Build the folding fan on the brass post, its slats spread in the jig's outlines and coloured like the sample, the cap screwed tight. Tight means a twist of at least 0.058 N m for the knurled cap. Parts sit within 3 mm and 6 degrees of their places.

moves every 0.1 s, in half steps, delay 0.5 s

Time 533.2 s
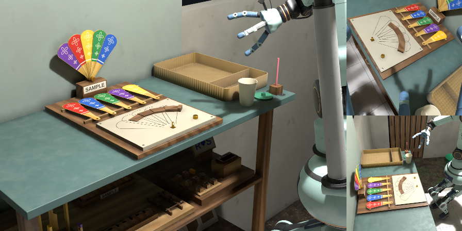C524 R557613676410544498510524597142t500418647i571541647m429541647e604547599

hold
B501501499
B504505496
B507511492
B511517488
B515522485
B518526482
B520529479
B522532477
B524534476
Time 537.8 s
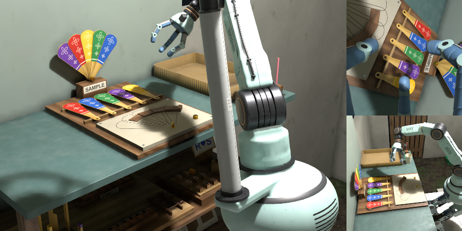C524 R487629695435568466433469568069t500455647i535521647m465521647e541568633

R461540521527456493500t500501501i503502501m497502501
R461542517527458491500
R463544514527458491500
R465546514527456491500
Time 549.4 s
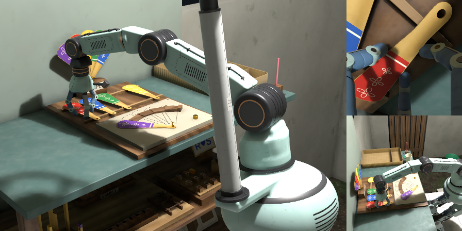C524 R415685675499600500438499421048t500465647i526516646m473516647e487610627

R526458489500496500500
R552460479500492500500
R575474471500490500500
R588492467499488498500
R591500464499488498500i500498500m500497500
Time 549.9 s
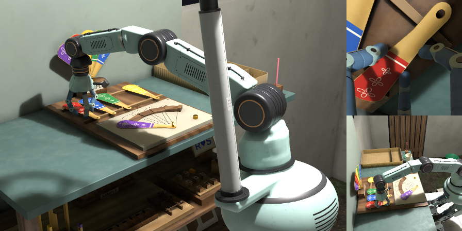C524 R415683675499600500438499421046t500466646i525516646m475515646e487609626

R591502464499488498500
R592502466499488498500
R592502466499488498500
R591502464499488498500
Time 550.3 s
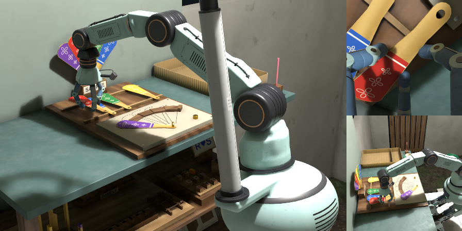C524 R425676671498600500442499418046t500466646i525516646m475515646e495591623

R589500464497488499500
R591500464497486499500
R590500466500488500500
R580502469500490500500
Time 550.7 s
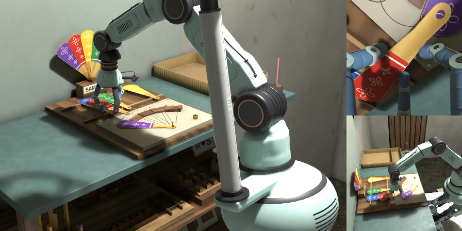C524 R444676663499600500450500413047t500466646i525515646m474515646e507574617

R569504473499490498500
R548510480499492498500
R528514489499496498500
R511510496
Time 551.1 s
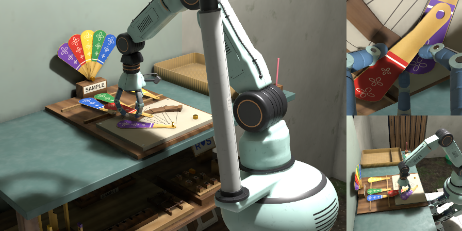C524 R464676655499600500459499409046t500466646i525515646m474515646e520563611

hold
R500500500
hold
hold
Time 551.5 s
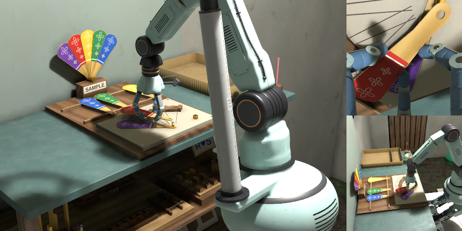C524 R479677650498600500465499406046t500466646i525515646m474515646e528557606

hold
R500502500500498500500
hold
R500502500500498500500
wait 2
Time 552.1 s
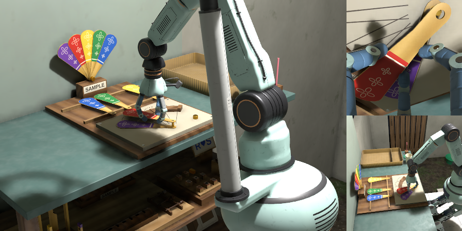C524 R480679649499600499465499406046t500466646i525515646m474515646e528557606

hold
hold
hold
hold
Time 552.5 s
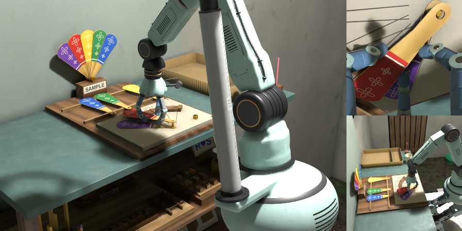C524 R480679649499600499467499406046t500466646i525515646m474515646e528557606

hold
hold
hold
hold
hold
R502500499
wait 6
R500504500
R500508500
R500510500
R499510498
hold
R500502500
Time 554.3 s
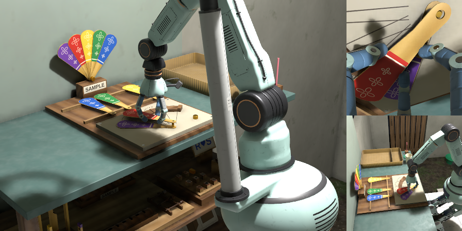C524 R480679649499600499467499406046t500466646i525515646m474515646e528557606

hold
hold
hold
Rt500502500m501499500
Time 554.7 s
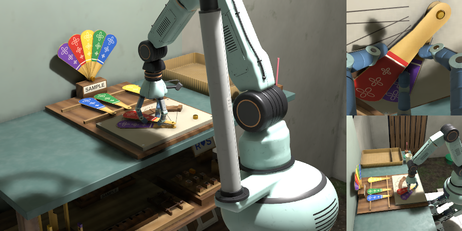C524 R480681649499600499467499406046t500466646i525515646m474515646e527558607

Rt500499500i499500500m501500500
Rt500498500i502501500m498501500
Rt500496500i504502500m496502500
Rt500496500i505503500m495502500
Rt500498500i506503500m494503500
hold
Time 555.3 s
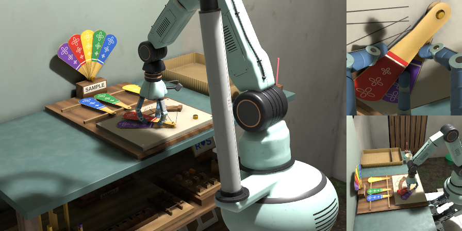C524 R480681649499600499467499406047t500466647i525515646m474515647e527558607

Ri503501500
hold
hold
R498478507
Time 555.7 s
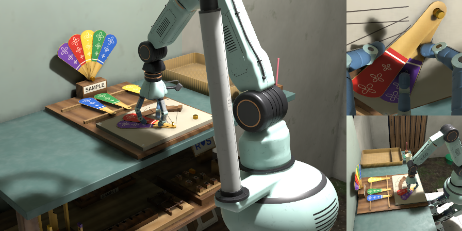C524 R480681649499600499467499406055t500462647i529517646m470517647e527558607

R497460522500502500500
R493470555500508500500
R486490587500512500500
R481502603500512500500
R482504605500512500500
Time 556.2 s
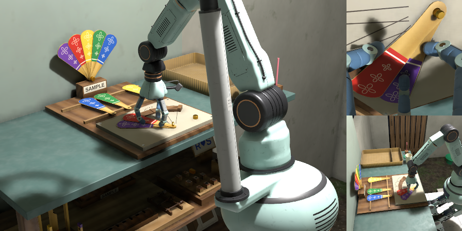C524 R480681649499600499467499406060t500461647i533519646m467519647e527558607

R484502604502514499500
R484502604502514499500
R482502605502514499500
R482504605503514501500
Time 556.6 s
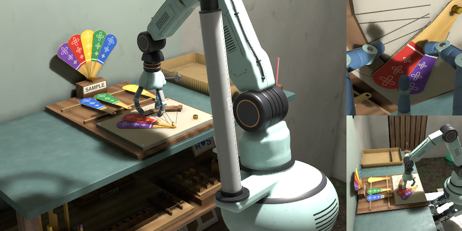C524 R478676663499600499461499408060t500461647i533519646m467519647e525561613

R483504602503512501500
R481502603502512499500
R482502605502514499500
R481506603501514502500
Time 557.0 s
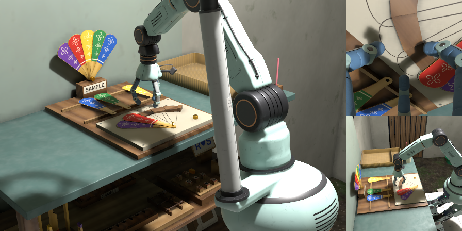C524 R475676682500600499453499411060t500461647i533519646m467519647e521569623

R486514585501510502500
R488522561503506501500
R494516532
hold
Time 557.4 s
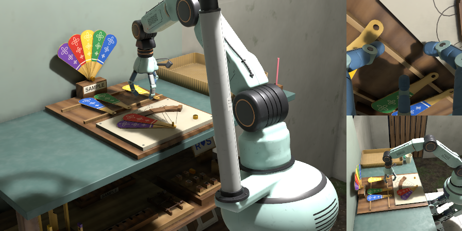C524 R471676705500600499445499416060t500461647i533519646m467519647e516584637

hold
hold
hold
R498518501t500511500i491495500m509495500
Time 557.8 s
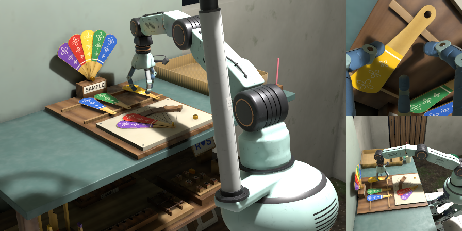C524 R468680724499600499439499421060t500461647i533519646m467519647e513608650

R497532499500502500500t500503499i496498499m504498499
R499526498t500503500i497498500m503498500
R500508500t500501500i496498500m504498500
Rt500505500i497498500m504498500
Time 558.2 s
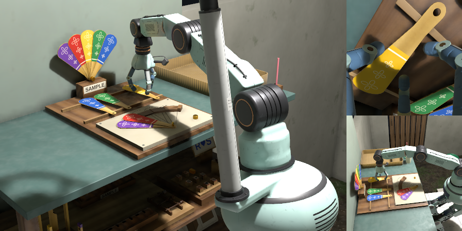C524 R468680724499600500439499421060t500461647i533519646m467519647e513608650

hold
Rt500505499i498498499m502497499
Rt500504499
R500498500i499497499
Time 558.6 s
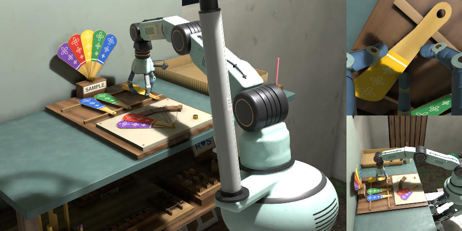C524 R468685724499600500438499422051t500466646i528517646m472517646e513609650

R500484500
R501466496
R507458470
R513462443
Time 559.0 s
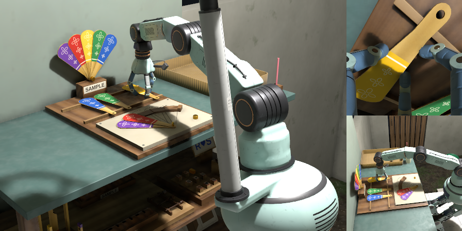C524 R468685724499600500438499422046t500467647i526516646m474516646e513609650

R518474420
R521492409
R523500402
R523502402
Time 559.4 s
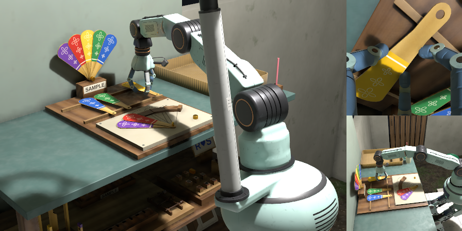C524 R468680723499600500438499422046t500467647i526516646m474516646e513607650

R523500402
R523502402
R523502404i500498500m500496499
R521500405
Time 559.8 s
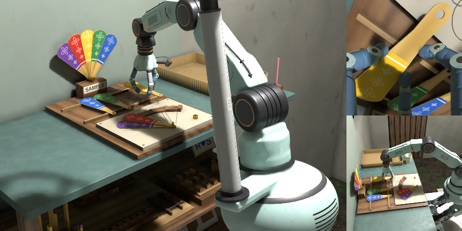C524 R472676706499600500438500422046t500467647i526516646m474516646e516586638

R521500403497502499500
R521502405
R521502415
R518504427i498498500m502498500
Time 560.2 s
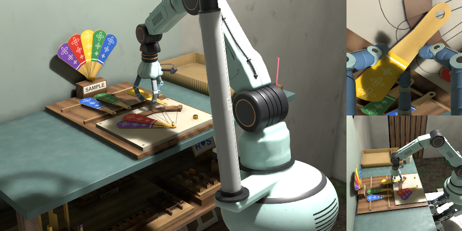C524 R477676685499600501438500422046t500467647i526516646m474516646e521571625

R510508448
R505514471
R503510489
R501504497
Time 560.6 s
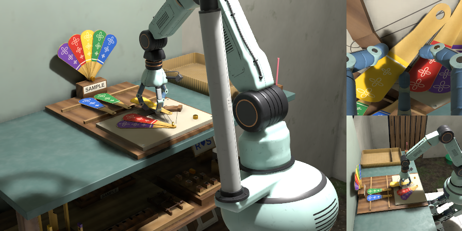C524 R481676664499600500437500422047t500467647i526516646m473516646e526561613

hold
R500500500
hold
hold
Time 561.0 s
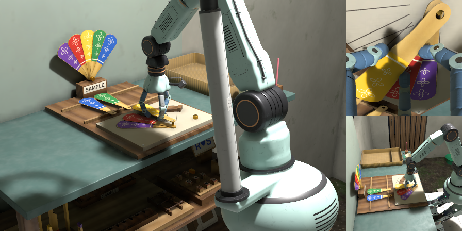C524 R483679654499600500437500422046t500467647i525516646m474516647e528557608

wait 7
R502500499
Ri500498499m501496499
hold
hold
hold
hold
hold
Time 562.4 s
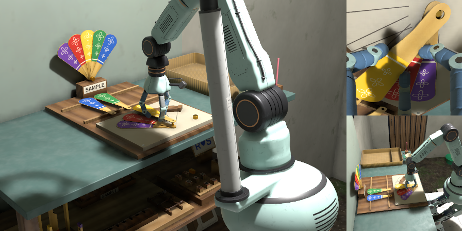C524 R484679654500600500437499422046t500467647i525516646m474516647e528558608

R499502498
R499502498500498500500
hold
hold
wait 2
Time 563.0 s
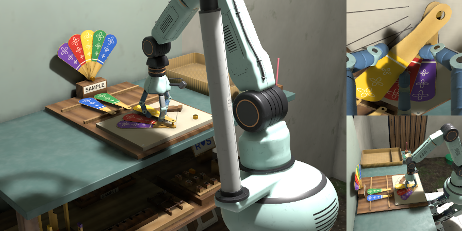C524 R484679654500600500437499422046t500467647i526516646m474516646e528558608

hold
hold
R501500502
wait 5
R500508500
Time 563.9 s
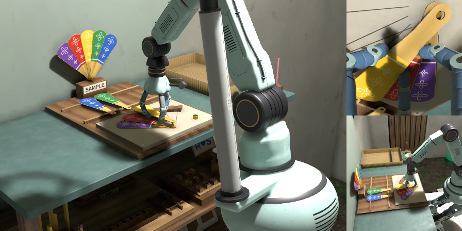C524 R484679654500600500438499422046t500467647i526516646m474516646e528558608

R500514500
hold
R498502501
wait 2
R500500500
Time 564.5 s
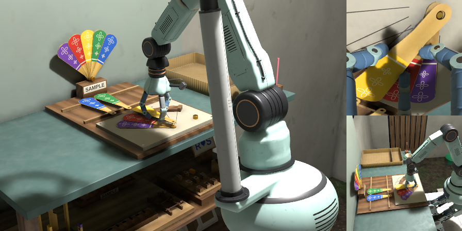C524 R484680654500600499438499422046t500467647i526516646m474516646e528558608

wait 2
Rt500502499m501499499
Rt500500501i499500500m501500500
Rt500498500i502501500m498501500
Rt500496500i504503500m496502500
Rt500494499i507503500m493503500
Rt500496499
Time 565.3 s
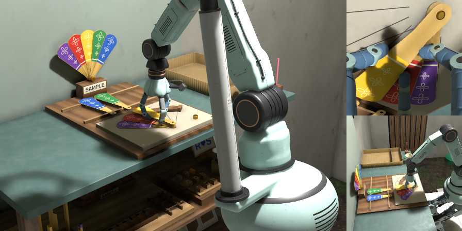C524 R484681654500600500438499422046t500467647i526516646m474516646e527558609

hold
Rt500501500i502500501
Rt500501500
hold
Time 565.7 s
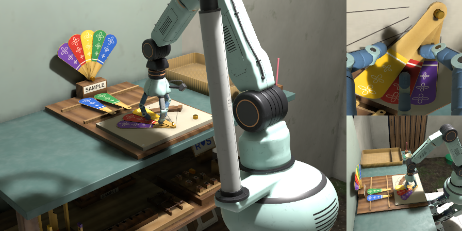C524 R484681654500600500438499422052t500464647i528518646m472517646e527558609

hold
R496480506
R486462515
R464472537
R442492559
R433502572
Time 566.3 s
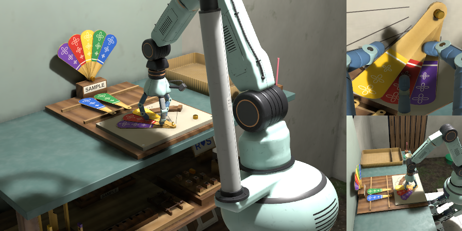C524 R484681654500600500438499422060t500462646i533519647m467519646e527558609

R431504573
R433504571
R431504573
R430502574503500501500
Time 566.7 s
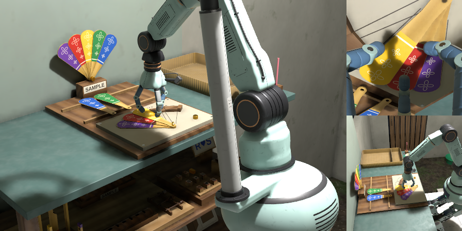C524 R478675660500600500438499422060t500462646i533519647m467519646e527559609

R431502573
R431504573
R433506571
R443512559
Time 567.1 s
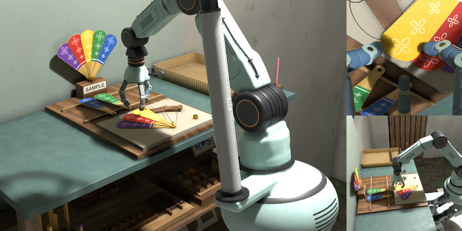C524 R463676676500600499438499422060t500462646i533519647m467519646e517569620

R459518543
R478514524
hold
hold
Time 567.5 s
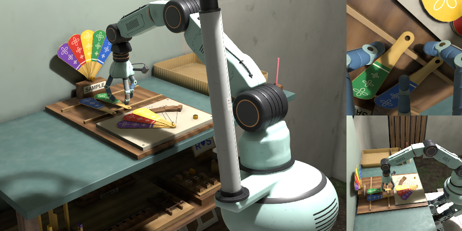C524 R449677692500600499438500422060t500462646i533519647m467519646e507585630

hold
hold
R501520502t500506500i495497500m505497500
R503536501t500511500m509495500
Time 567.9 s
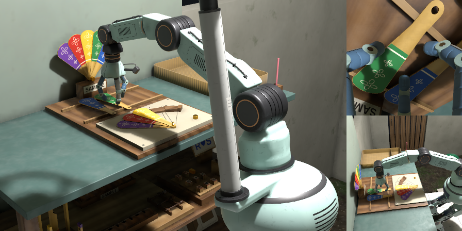C524 R441680699500600500438500422060t500462646i533519647m467519646e500601637

R502528499t500507500i495497500m505497500
Rt500505500i495497500m504497500
Rt500502499i498498499m501498499
R500502500t500504499i497497499m503497499
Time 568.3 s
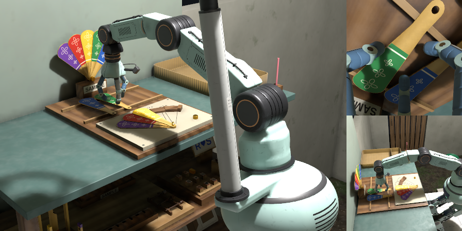C524 R441680699499600500438500422060t500462646i533519647m467519646e501601637

hold
Ri499498499
R500498500
R500484500
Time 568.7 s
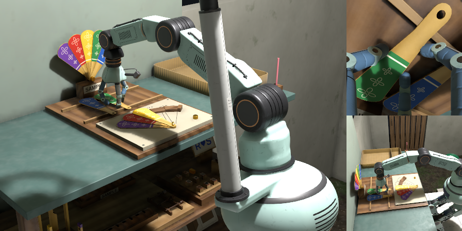C524 R442685699499600500438500422048t500468647i527517647m473517646e500602638

R503466497i499497500m501496500
R522456482500504500500
R544458462500508500500
R562472446501512502500
R571490434500516500500
R576500431500516500500
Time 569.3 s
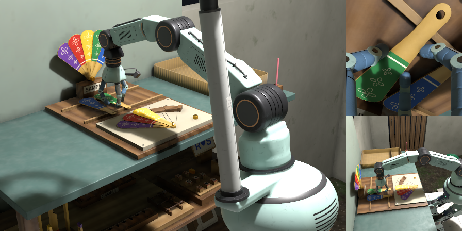C524 R442683699499600500438500422047t500468647i527516646m474517646e500602637

R575502433500516500500
R577500433499516498500
R577502433499516498500
R577502433499516498500
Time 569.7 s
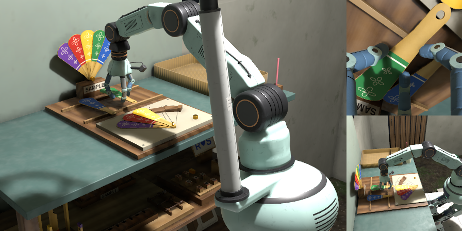C524 R450676692499600501434500425047t500467647i527516647m474516647e507586631

R576502435499514498500
R569502440500514500500
R558504447500512500500
R541508463499508498500
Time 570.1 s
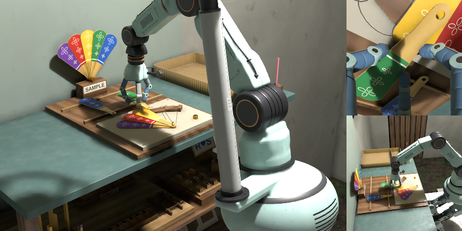C524 R466676678498600502425500434047t500467647i527516647m474516647e517569621

R523514480497506499500
R510510491
hold
R500500500
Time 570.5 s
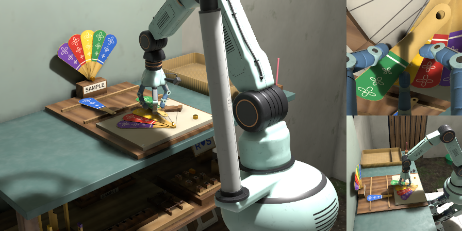C524 R482676664498600502418500443047t500467647i527516647m474516647e527559611

hold
hold
hold
R500506500
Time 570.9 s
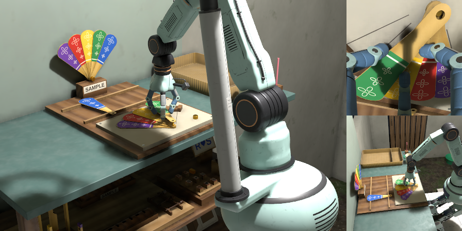C524 R488678658499600502415500447047t500467647i527516647m474516647e530557608

R500512500
R500510500
hold
hold
hold
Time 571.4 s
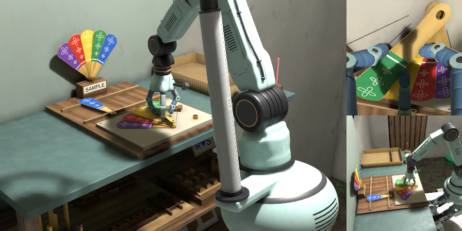C524 R488678658499600502415500447047t500467647i527516647m474516647e530557608

hold
Rt500502499i500499499m501498499
Rt500499500i499500500m501500500
Rt500498500i502501500m498501500
Rt500496500i504502500m496502500
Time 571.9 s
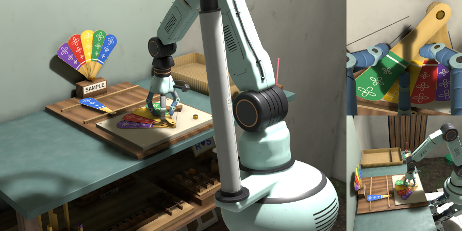C524 R488680658499600502415500447047t500467647i527516647m474516647e529557609

Rt500494500i507503500m493504500
Rt500496500m494503500
hold
hold
hold
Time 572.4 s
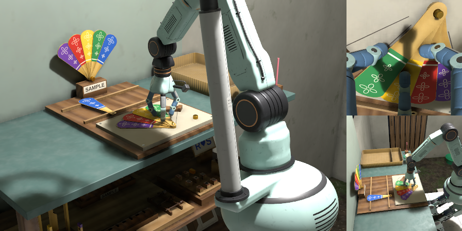C524 R488680658499600502415500447049t500466647i527517647m473516647e529557609

hold
R489482506500498500500
R473468513500496500500
R444476527500490500500
R418494540500486500500
